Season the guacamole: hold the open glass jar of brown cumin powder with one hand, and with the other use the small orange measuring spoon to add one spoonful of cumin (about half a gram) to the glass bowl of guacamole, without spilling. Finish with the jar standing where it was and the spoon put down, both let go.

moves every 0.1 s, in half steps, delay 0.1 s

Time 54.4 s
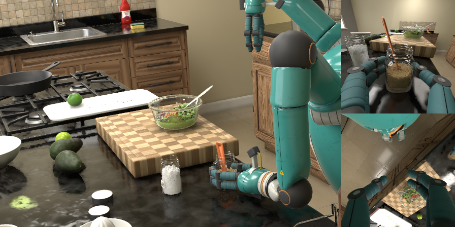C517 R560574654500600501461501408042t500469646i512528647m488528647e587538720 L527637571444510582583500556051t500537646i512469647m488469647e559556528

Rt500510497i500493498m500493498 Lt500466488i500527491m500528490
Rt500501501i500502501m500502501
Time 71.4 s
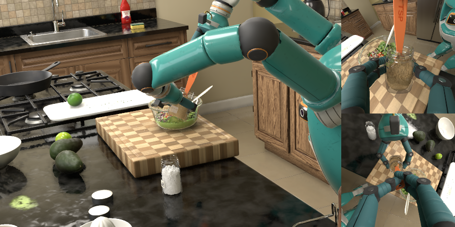C517 R515580631453587485426471560000t500498642i512500644m488504646e577543705 L502608624535554576579527445046t500535645i512471646m488472646e545551548

R498498502484528490500
R498496502484528490500
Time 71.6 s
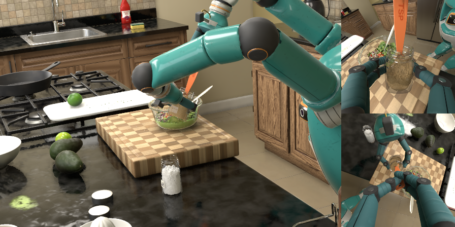C517 R515580631455588485431477569000t500498642i512500644m488504646e577543705 L502608624535554576579527445046t500535645i512471646m488472646e545551548

R500496502484528490500e505494495
R500496502484528490500
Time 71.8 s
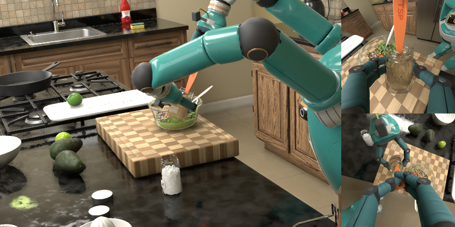C517 R515579632456589484438483577000t500498642i512500644m488504646e577543705 L502608624535554576579527445046t500535645i512471646m488472646e545551548

R501498504484528490500
R499498504486528490500
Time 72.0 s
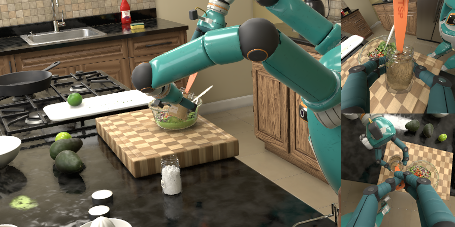C517 R515579632458589483447490584000t500498642i512500644m488504646e578542704 L502608624535554576579527445046t500535645i512471646m488472646e545552548

R499498504486528490500
R500498500487524492500
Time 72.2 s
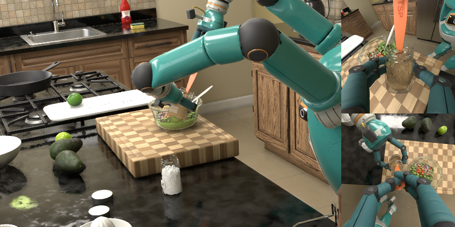C517 R515579632459590483456497590000t500498642i512500644m488504646e578542704 L502608624535554576579527445046t500535645i512471646m488472646e545552548

R500498500489518494500
R500500502495510497500
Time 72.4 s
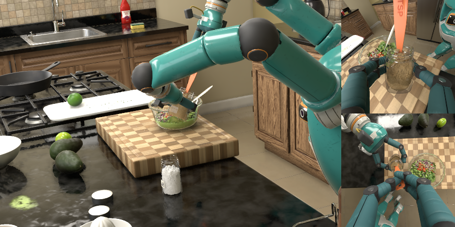C517 R515579632461590482466504594000t500498642i512500644m488504646e578542704 L502608624535554576579527445046t500535645i512471646m488472646e545552548

R500500502
R500500500500500500500
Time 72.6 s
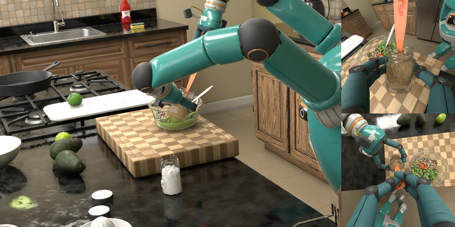C517 R515579633461590482468506595000t500498642i512500644m488504646e578542704 L502608624535554576579527445046t500535645i512471646m488472646e545552548

hold
hold
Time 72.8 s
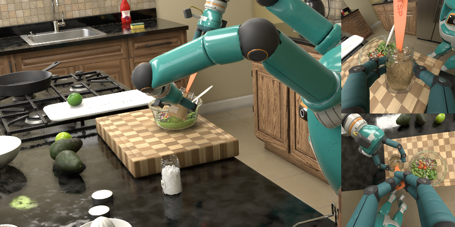C517 R515579633461590482469505595000t500499642i512500644m488504646e578542704 L502608624535554576579527445046t500535645i512471646m488472646e545552548

hold
R500496500495508497500
